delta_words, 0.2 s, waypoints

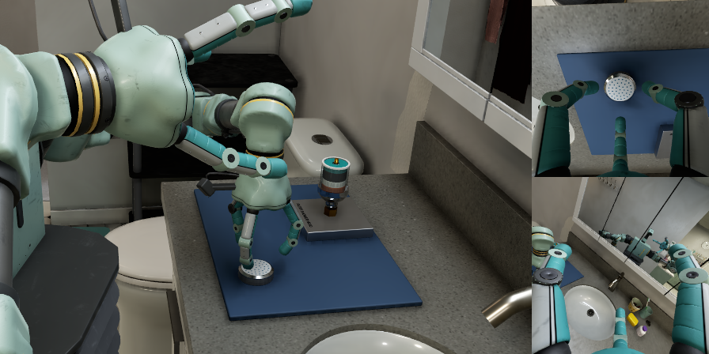R 0 188 597, 76 7 64, 64 1 -77, 142, tips 0 -82 147, 71 41 147, -71 41 147. L 26 611 1011, 0 100 1, -65 -1 76, 70, tips 0 43 146, 37 -21 146, -38 -22 147. Base. Camera 675, 3 43 90, 100 -6 0

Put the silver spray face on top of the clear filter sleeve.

R right 0 tipaway 0 L left 1 down 2 near 1 ccw 3 open 1t500500500i500500500m500500500 B500500499
